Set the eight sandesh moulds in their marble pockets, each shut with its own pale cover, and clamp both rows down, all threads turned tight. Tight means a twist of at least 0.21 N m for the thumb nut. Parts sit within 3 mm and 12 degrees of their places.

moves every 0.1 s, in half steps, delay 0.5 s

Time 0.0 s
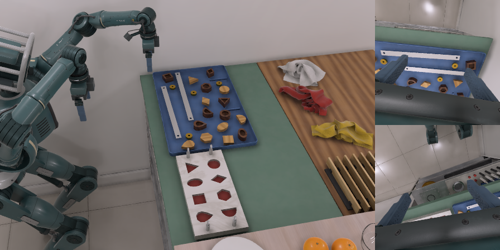C543 R414737516499600500493500600110e380703453 L463755614500600501493499600110e394720635

hold
B502500497
B507501488
B514503475
B521504463
B527504453
B532504443
B537505435
B540506430
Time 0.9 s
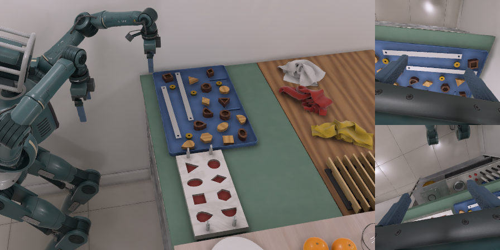C543 R416737514500600500497500600110e379703452 L468754610500600501497500600110e400720633

B543506425
B544505423
B544505423
B542505425
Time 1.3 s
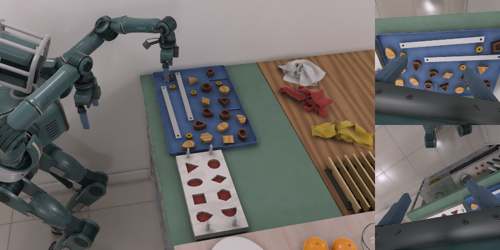C543 R423737503499600500513500599110e376703448 L491755589500600501513499599110e427720623

B540505429
B537505434
B533505441
B528504451
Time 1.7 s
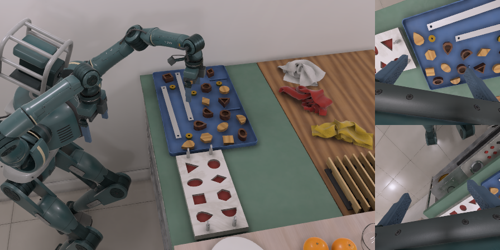C543 R431737484499600500538500592110e372703443 L518755549500600501538499592110e461720601

B522503461
B515502472
B508502485
hold
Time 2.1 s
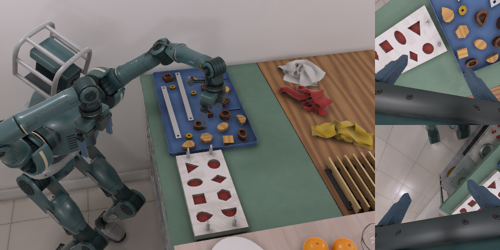C543 R433737470499600501553500585110e367703439 L530755520500600501554499584110e486720577

hold
hold
hold
hold
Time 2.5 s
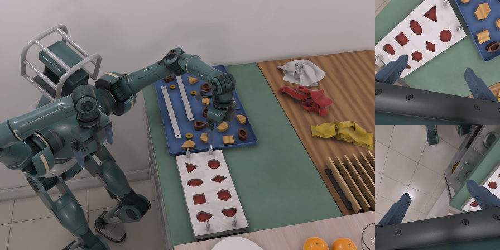C543 R433737463499600501561500579110e365703438 L534755503500600501561499579110e496720565

hold
R500498500 L500498500
R500488500e500488500 L500488500e500488500
R500474500e500472500 L500474500e500472500
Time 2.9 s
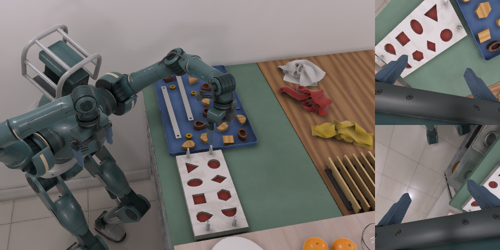C543 R433737463499600500561500579110e365703438 L534755504501600500561499579110e496720565

R500460500e500460500 L500460500e500460500
R500450500e501456502 L500450500e498456497
R500448500e501456502 L500448500e497456495
R500454500e500458500 L500454500e499458498
R500456500e500458500 L500456500e500458500
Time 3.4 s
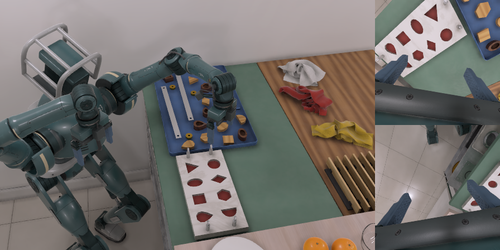C543 R433734463499600500561500579110e365700438 L534752504500600500561499579110e496717565

R500458500e500458500 L500458500e500458500
R500462500e500460500 L500462500e500460500
R500462500e500460500 L499460498e500460500
R500460500e499458498 L500460500e500458500
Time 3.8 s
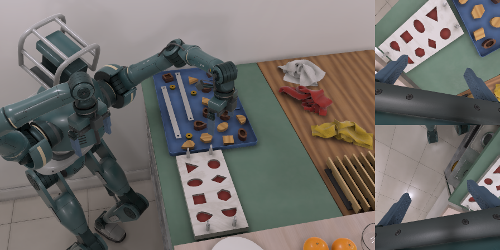C543 R433722463500600500561500579110e365691439 L534740504500600500561499579110e495707564

R498460501e499458498 L500460500e500458500
R500462500e499460498 L500462500e501460502
R500470500e498462497 L500470500e503462505
R500484500e498474497 L500484500e503474505
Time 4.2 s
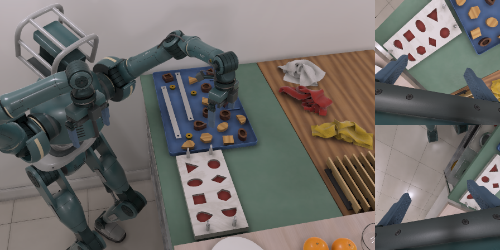C543 R433715463499600500561500579110e365682439 L534732504500600500561499579110e495698564

hold
hold
hold
R500498500
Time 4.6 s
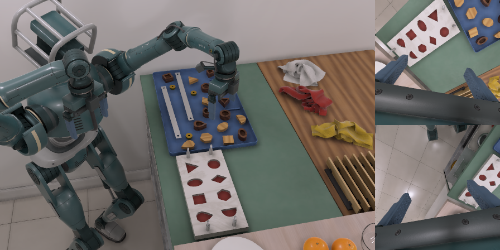C543 R433707463500600500561500579110e365673438 L534724504501600500561499579110e495690565

L500498500500500500460
L506500513500498500460
L514500531500494500460
L528504558500482500460
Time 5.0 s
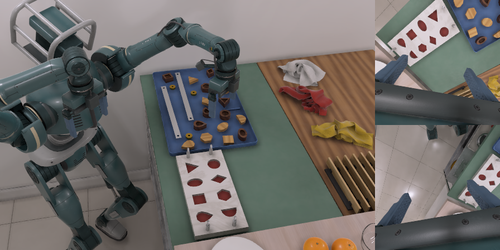C543 R433706463499600500561500579110e365672438 L534724504500600500561499579110e496689565

L540508579500466500462
L546514592500446500500
L545520595500430500500
L544530593500424500500e502510564
L544540589500424500500e502514559
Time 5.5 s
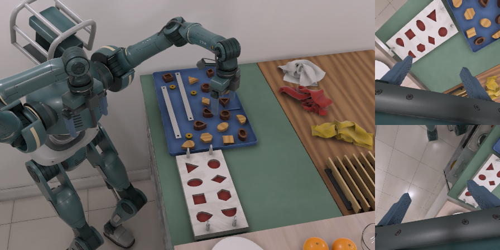C543 R433706463499600500561500579110e365672438 L537724510500600500556499583080e497689570

L543552587501422502500e505526557
L541562581501424502500e511540555
L536574574500426500500e511546555
L531580563500428500500e509550549
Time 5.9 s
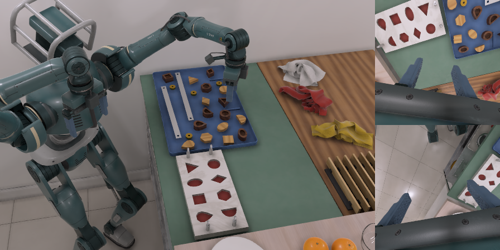C543 R433706463499600500561500579110e365672438 L546728528501600500519500598051e498691585

L528588556500430500500e510558544
L526596548500432500500e509556538
L520602540500434500500e508558533
L514602531500434500500e509550523
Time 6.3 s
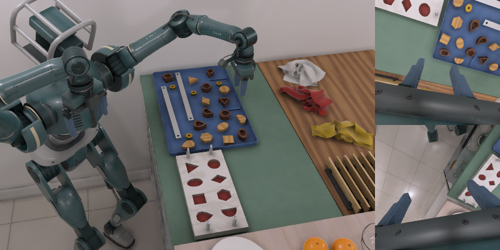C543 R433706463500600500561500579110e365672438 L555740546500600500462500593051e500699597

L511604524500436500500e506540515
L510606518500438500500e505542511
L508602512500444500500e506542505
L505592507500450500500e506536501
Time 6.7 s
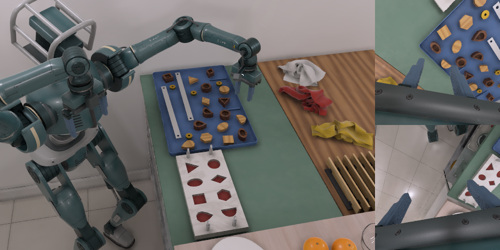C543 R433706463499600500561500579110e365672438 L560760558499600500421500561051e502711605

L502572503499464498500
L501552502501480497500
L500530500500492500500
L499512498500498500500
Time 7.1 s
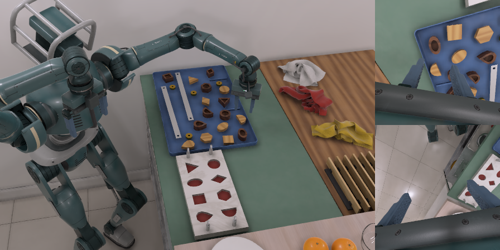C543 R433706463499600500561500579110e365672438 L563785563499600500401499514051e503721608

hold
hold
L502500499
L504508488500502500500
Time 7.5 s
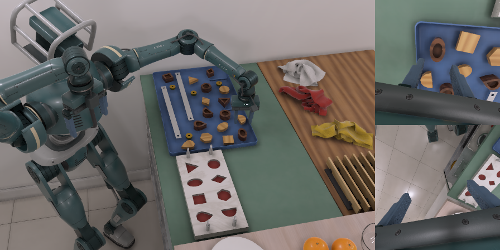C543 R433706463500600500561500579110e365672438 L563797564500600500400500496051e504725607

L507518478501504502500
L506528484
L503532493500502500500
L500534500
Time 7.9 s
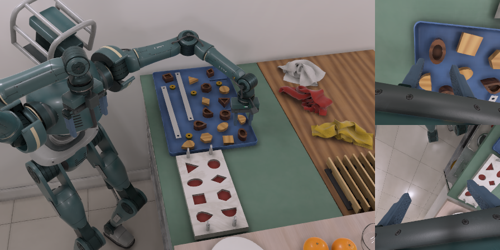C543 R433706463499600500561500579110e365672438 L563798563500600500400500495051e504725607

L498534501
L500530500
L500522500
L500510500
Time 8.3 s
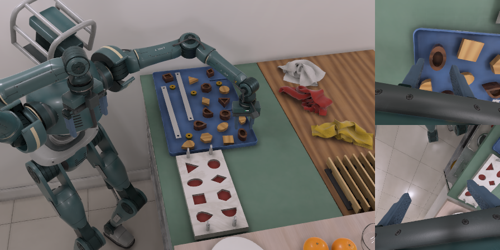C543 R433706463499600500561500579110e365672438 L564802560499600501400499497051e506727603

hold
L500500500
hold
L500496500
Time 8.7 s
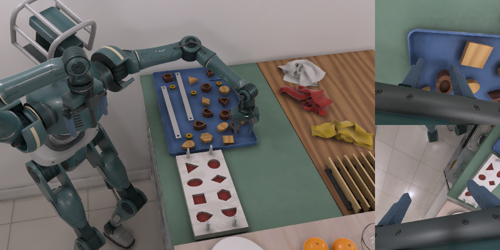C543 R433706463499600500561500579110e365672438 L564809561500600500400500498051e507729602

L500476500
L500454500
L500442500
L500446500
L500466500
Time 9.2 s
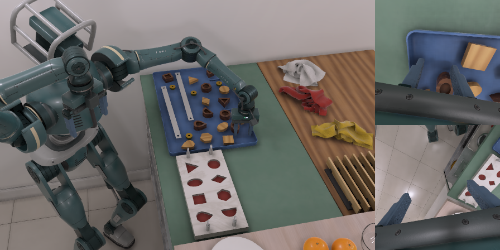C543 R433706463499600500561500579110e365672438 L564810561500600500400500498051e507729602

hold
hold
hold
hold
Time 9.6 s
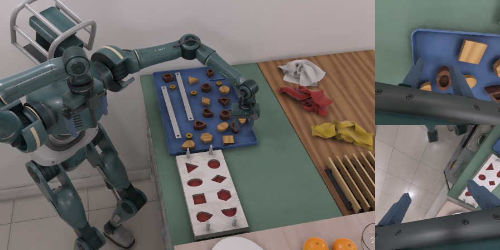C543 R433706463499600500561500579110e365672438 L564800560500600500400500498051e506726604

L498500504500500500522
L496500508500496500500
L492500513500484500500
L489502515500470500500
L490502517500450500500e491494518
